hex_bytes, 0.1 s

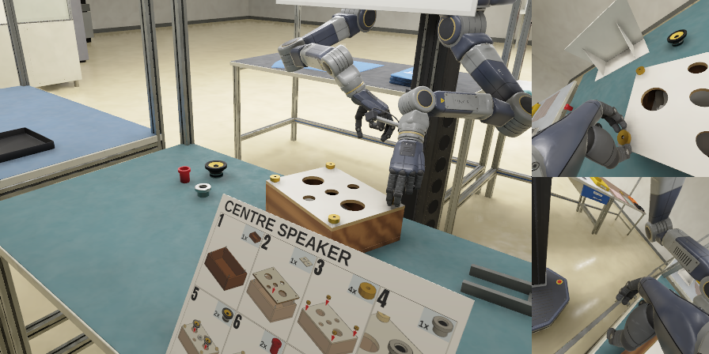R 310 430 1272, 0 100 0, 97 0 -26, 50, tips 14 14 124, 23 79 125, 6 80 125, -10 40 66, -22 39 59. L 314 495 1000, -1 100 -1, 33 1 94, 28, tips 15 -25 124, 24 -68 126, 7 -68 125, -10 -40 65, -22 -39 59. Base. Camera 1433, 0 41 91, 100 -1 0

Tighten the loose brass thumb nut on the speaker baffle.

80080080080080080078A8008008008008008008008008008008008008008008007FB7FF7FC7FC8017F3B79800800800800800800800800800800800800800800800800800800
